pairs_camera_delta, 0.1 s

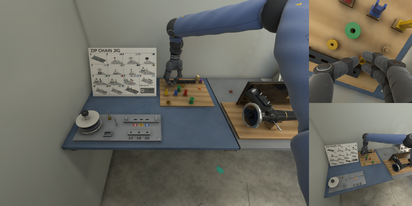R 125 -144 966, 0 73 68, -94 23 -24, 5, tips 0 -15 176, 15 13 178, -15 13 178. Base. Head -5 43. Camera 594, 0 -73 -68

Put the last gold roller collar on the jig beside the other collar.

position x=-5 y=-24 z=-30 rotation rx=-0.1 ry=-0.8 rz=-0.6 grip=-5 thumb thumb_x=+0 thumb_y=+4 thumb_z=-1 index index_x=+0 index_y=-4 index_z=-1 middle middle_x=+0 middle_y=-2 middle_z=-1 | base forward=+0 left=+0 turn_left=+0.0 | head pan=+0.0 tilt=+0.1
